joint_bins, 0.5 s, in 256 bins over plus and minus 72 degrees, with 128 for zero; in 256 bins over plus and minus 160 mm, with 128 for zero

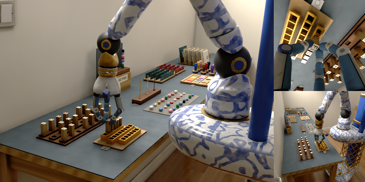R joints -34 25 -11 122 8 32 17, 415 159 68, 3 0 -100, 100 0 3, 10, tips 0 -23 147, 7 4 146, -7 4 146. Torso joints 519. Base. Camera -155 1070 482, 43 -86 -28, -89 -46 4

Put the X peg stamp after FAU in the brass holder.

128 130 129 129 129 124 128 0 128 128 128 128 128 128 128 128 128 128 128 128 128
